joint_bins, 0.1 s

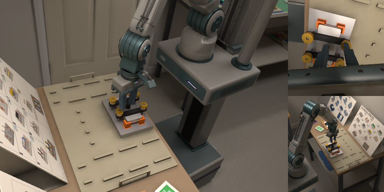R joints -10 29 10 118 -9 35 -75, 478 139 104, 0 0 -100, 98 20 0, 32. Torso joints 549. Base. Camera 878 689 746, -49 -57 -66, -83 54 14

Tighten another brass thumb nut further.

137 130 139 127 120 130 95 75 128 128 128 128
